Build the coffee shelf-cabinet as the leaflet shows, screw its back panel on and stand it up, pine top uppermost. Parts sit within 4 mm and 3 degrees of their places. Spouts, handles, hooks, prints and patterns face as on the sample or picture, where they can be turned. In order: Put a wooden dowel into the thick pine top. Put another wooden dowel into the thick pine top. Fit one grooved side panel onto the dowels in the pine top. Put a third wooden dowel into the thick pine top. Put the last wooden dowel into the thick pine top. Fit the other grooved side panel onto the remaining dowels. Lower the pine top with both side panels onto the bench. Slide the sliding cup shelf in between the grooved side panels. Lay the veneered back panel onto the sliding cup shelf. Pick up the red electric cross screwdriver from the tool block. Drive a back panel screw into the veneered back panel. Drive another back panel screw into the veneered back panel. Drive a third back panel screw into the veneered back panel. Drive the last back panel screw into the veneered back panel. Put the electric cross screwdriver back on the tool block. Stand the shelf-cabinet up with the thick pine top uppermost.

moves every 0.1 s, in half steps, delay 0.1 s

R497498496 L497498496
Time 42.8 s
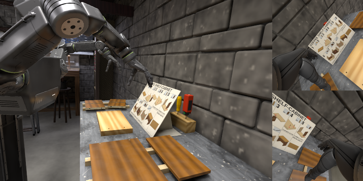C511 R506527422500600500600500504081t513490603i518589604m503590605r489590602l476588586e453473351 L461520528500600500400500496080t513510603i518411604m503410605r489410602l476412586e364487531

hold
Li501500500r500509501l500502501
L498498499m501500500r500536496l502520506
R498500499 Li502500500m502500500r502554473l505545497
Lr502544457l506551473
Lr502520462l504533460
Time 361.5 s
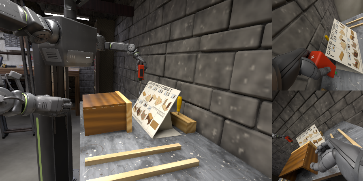C511 R434541382490522597599513507030t512518604i518561605m503561606r490562602l477563592e383464343 L513517558500600495412503547030t535481602i515434605m504442603r491464547l482465542e421469591

L464450371499540502500
L467452370499540502500e555504506
L468452371499542502500e574510505
L469454369500544500500t493471490i502515498
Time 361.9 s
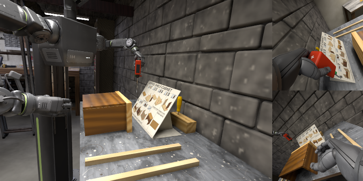C511 R434541382491522597599513507030t512518604i518561605m503561606r490562602l477563592e383464343 L507509539499600496422502563030t535481602i515434605m504442603r491464547l482465542e427467592

L471456370500546500500
L472458368500550500500
L471462365499552502500
L469464364499556502500
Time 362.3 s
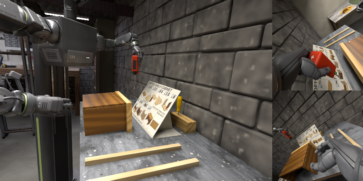C511 R434541382490522597599513507030t512518604i518561605m503561606r490562602l477563592e383464343 L502501514498600498444501583031t534481603i516433605m504442604r491464547l482465542e444469591

L467468365499558502500
L464472366500562500500
L458480365500564500500
L451486368500566500500e640504388
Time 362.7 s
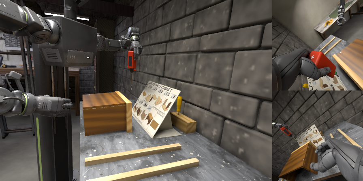C511 R434541382490522597599513507030t512518604i518561605m503561606r490562602l477563592e383464343 L497496491497600500475500597031t534481603i516433605m504442604r491464547l482465542e472470582

L441494372500568500500
L431500378500568500500
L417510387500568500500
L408516395502566501500
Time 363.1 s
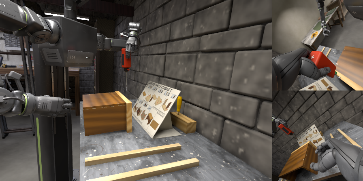C511 R434541382491522597599513507030t512518604i518561605m503561606r490562602l477563592e383464343 L488495468497600502515499599031t534481603i516433605m504442604r491464547l482465542e495471561

L401522405502562501500
L393526415501558503500e550508357
L387528423499554502500
L383530430499550502500
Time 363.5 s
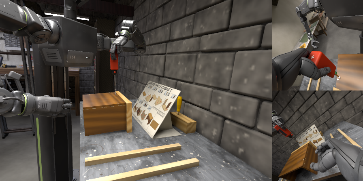C511 R434541382490522597599513507030t512518604i518561605m503561606r490562602l477563592e383464343 L472498451498600504550497586031t534481603i516433605m504442604r491464547l482465542e507473536

L386528438500544500500
L390528447500540500500
L410524460500530500500
L432518471499522502500
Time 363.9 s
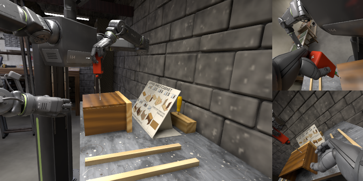C511 R434541382490522597599513507030t512518604i518561605m503561606r490562602l477563592e383464343 L453504439500600506572496569031t534481603i516433605m504442604r491464547l482465542e510474512

L460508486499512502500
L481502497499506502500
hold
hold
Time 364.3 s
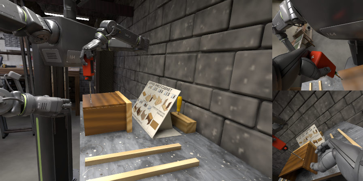C511 R434541382491522597599513507030t512518604i518561605m503561606r490562602l477563592e383464343 L444506435500600506579497562031t534481603i516433605m504442604r491464547l482465542e509476502

L499498502
hold
hold
L498498504
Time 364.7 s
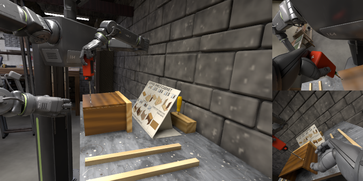C511 R434541382491522597599513507030t512518604i518561605m503561606r490562602l477563592e383464343 L444506435499600505579497561031t534481603i516433605m504442604r491464547l482465542e509476502

L499498506
hold
hold
hold
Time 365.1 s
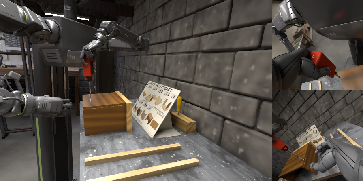C511 R434541382491522597599513507030t512518604i518561605m503561606r490562602l477563592e383464343 L444506435499600505579497561031t534481603i516433605m504442604r491464547l482465542e509476502

L503504506
L507510508
L506512510
L503508506
L500504504
